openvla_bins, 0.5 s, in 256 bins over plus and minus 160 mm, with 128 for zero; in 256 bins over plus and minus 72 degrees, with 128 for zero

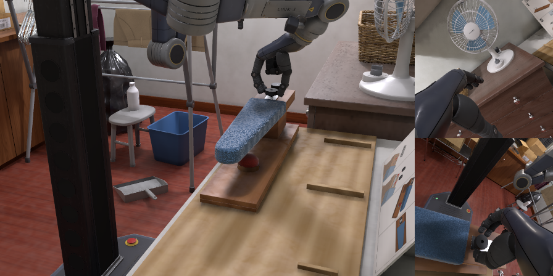R 149 -115 1114, 0 92 39, -80 -23 56, 33, tips 15 23 125, 23 70 125, 6 71 126, -9 40 66, -21 39 60. L 154 -359 1450, 33 91 26, -88 19 45, 96, tips 15 12 123, 21 -106 124, 4 -106 125, -13 -107 122, -28 -104 102. Base. Camera 477, -1 -92 -39

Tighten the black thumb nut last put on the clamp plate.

129 128 129 128 129 128 55 128 132 128 128 124 128 128 122 128 128 128 128 128 128 128 128 128 128 128 128 128 255 128 128 128 128 128 128 128 128 128 128 128 128 128 128 128 128 128 128
